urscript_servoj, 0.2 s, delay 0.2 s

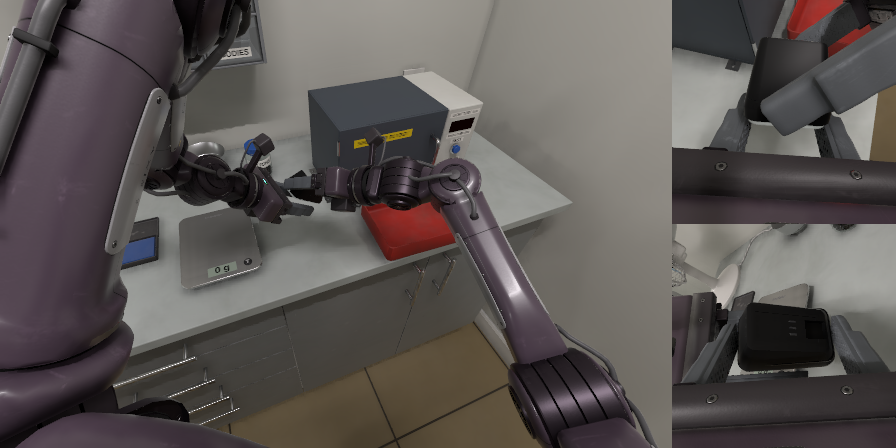R joints 53 -10 -38 64 -59 -17 -103, 543 281 171, 9 91 -41, 70 -35 -62, 79. L joints 135 -4 138 120 67 -17 -51, 532 293 141, 69 -35 -63, -53 -84 -11, 49. Torso joints 748. Camera 131 35 560, 64 28 -72, 40 -92 0
servoj([0.9267, -0.1824, -0.6614, 1.1097, -1.0375, -0.2997, -1.7911]) # right
rq_move(72) # right
servoj([2.3566, -0.0663, 2.4130, 2.0949, 1.1695, -0.2991, -0.8906]) # left
rq_move(141) # left
set_torso([0.748])

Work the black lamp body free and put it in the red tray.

servoj([0.9268, -0.1813, -0.6614, 1.1096, -1.0373, -0.2996, -1.7918]) # right
rq_move(95) # right
servoj([2.3606, -0.0739, 2.4143, 2.0920, 1.1664, -0.2997, -0.8795]) # left
